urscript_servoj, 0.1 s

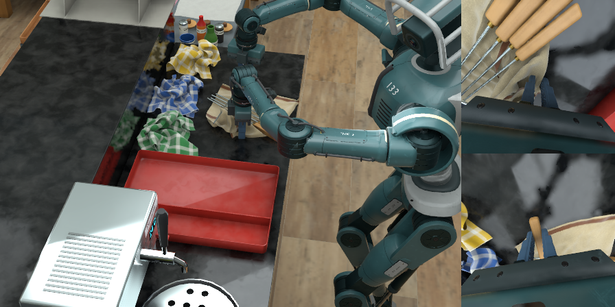R joints 102 42 -106 78 100 -83 -42, 547 -269 47, 1 0 -100, -97 23 0, 16. L joints 87 3 -90 65 87 -89 69, 525 -25 13, 1 0 -100, -14 99 0, 13. Torso joints 418. Base. Camera 341 1548 1359, 10 -73 -67, -99 -15 1
servoj([1.7717, 0.7342, -1.8542, 1.3686, 1.7461, -1.4518, -0.7327]) # right
rq_move(218) # right
servoj([1.5253, 0.0601, -1.5707, 1.1299, 1.5164, -1.5449, 1.2076]) # left
rq_move(224) # left
set_torso([0.418])
set_base([0.000, 0.000, 0.0000])

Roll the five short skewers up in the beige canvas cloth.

servoj([1.7717, 0.7343, -1.8537, 1.3676, 1.7469, -1.4516, -0.7327]) # right
rq_move(235) # right
servoj([1.5240, 0.0449, -1.5713, 1.1066, 1.5202, -1.5510, 1.1995]) # left
rq_move(234) # left
set_base([0.000, 0.000, -0.0001])
